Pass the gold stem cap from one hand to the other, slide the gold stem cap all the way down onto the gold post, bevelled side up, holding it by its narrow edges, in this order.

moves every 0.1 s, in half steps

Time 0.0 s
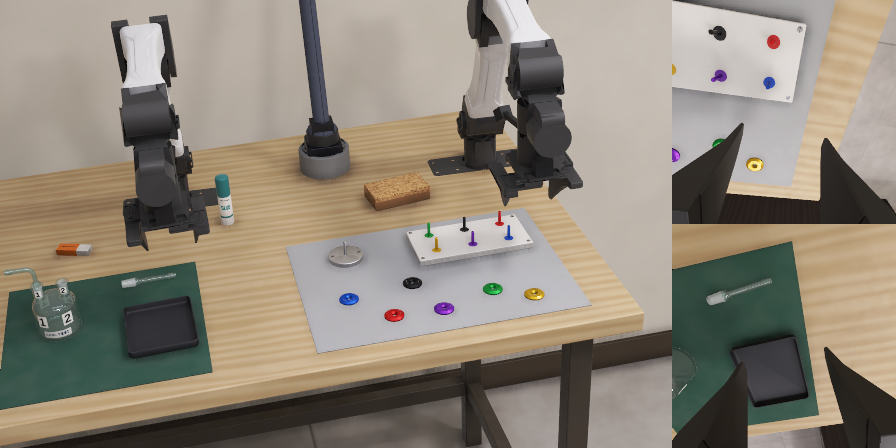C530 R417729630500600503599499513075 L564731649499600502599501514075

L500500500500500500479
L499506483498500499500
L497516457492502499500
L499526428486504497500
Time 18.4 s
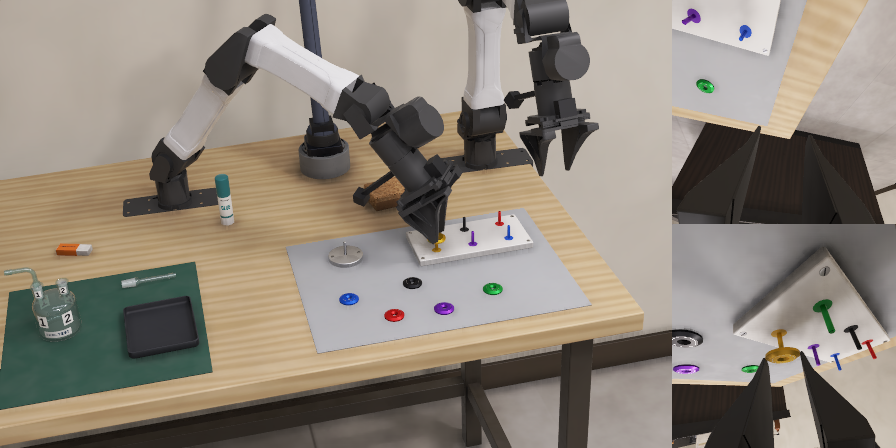C530 R527744649558579481542491590031 L575720651509593463597500526044

R499526504503500505500
R501524504
hold
hold
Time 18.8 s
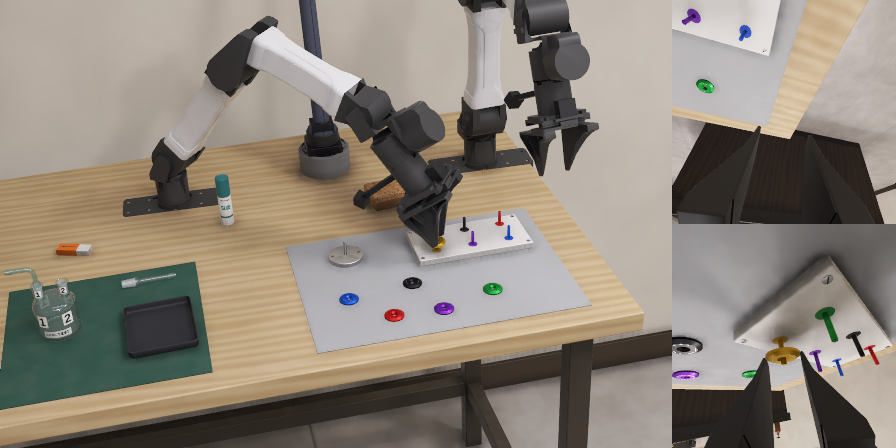C530 R527746650557580481542491590031 L575720651509593463597500526044

hold
R501516503
R501522504503500503500
R499526504503500505500
R499528504503500505500
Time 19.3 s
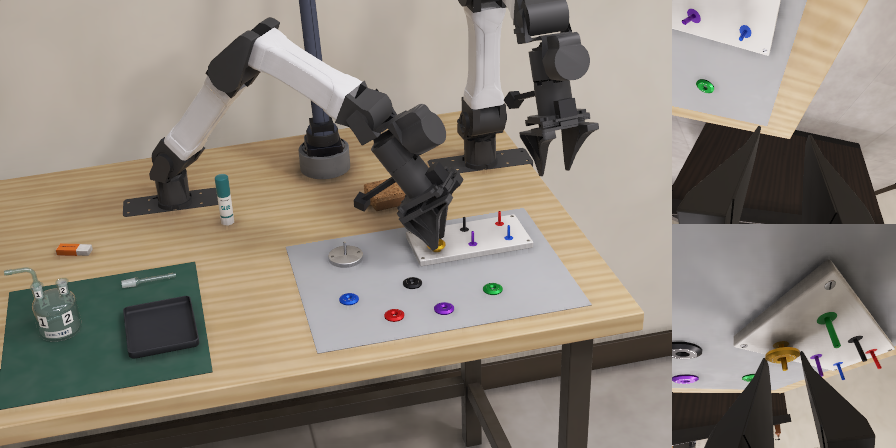C530 R527748650556581482543491590031 L575720651509593463597500526044

R499530504504500506500
R496532505
hold
R497522508
hold
R496522505503500505500
hold
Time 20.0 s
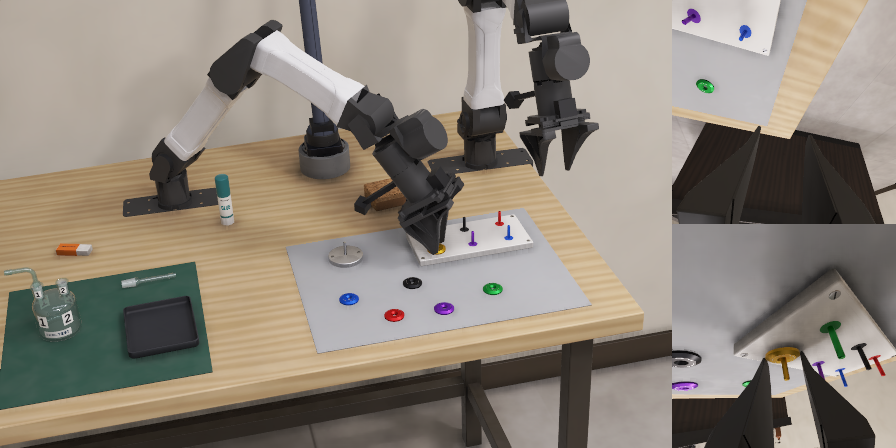C530 R527750650556581482543491590031 L575720651509593463597500526044

R496520505
R496520505503500505515
hold
R495522503503500505500
hold
R497514503
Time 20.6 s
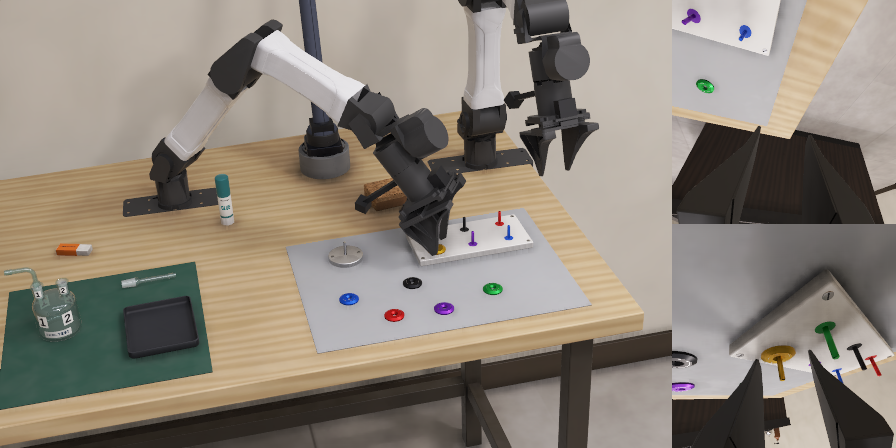C530 R527749650556581483542490590046 L575720651509593463597500526044

R500480500499500502500
R500442494498500499500
R488412498497500497500
R472398510
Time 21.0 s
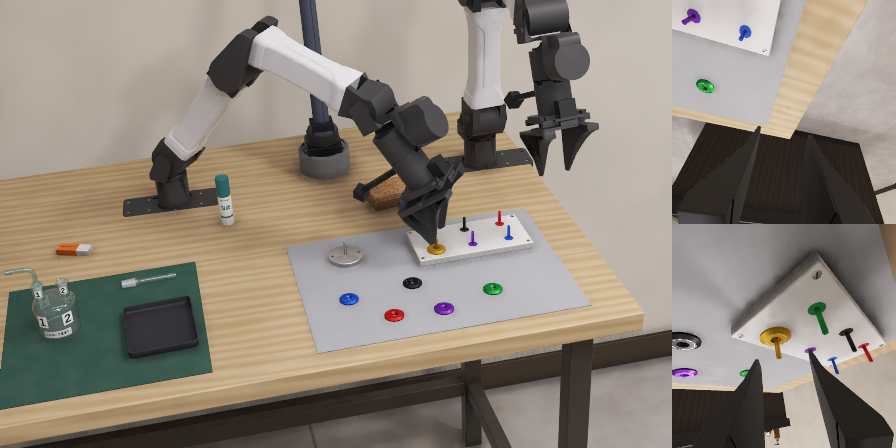C530 R525742650555582483542490590046 L575720651509593463597500526044

R446398522
R432410532497500495500
R430436532
R444462523
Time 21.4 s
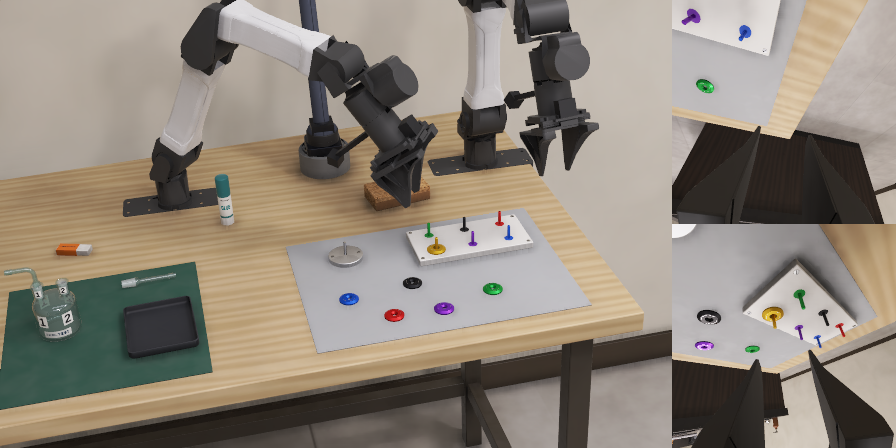C530 R515727655557580482542490590046 L575720651509593463597500526044

R466484514501500503500
hold
hold
hold
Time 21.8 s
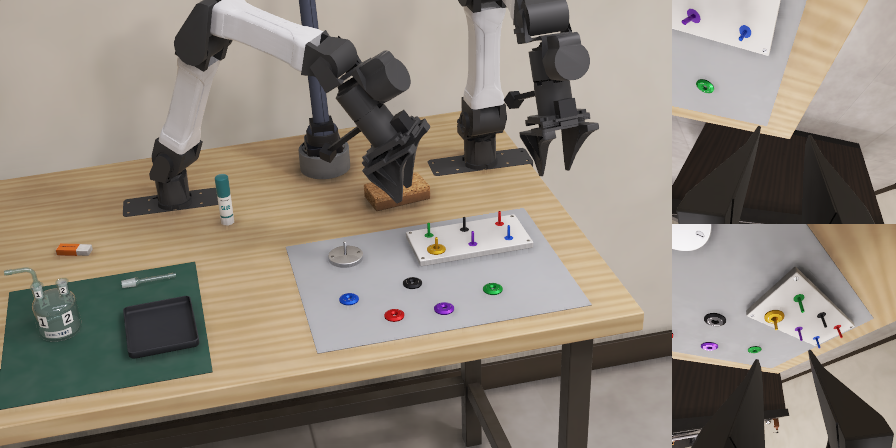C530 R513727657556581482542490590046 L575720651509593463597500526044

hold
hold
hold
hold
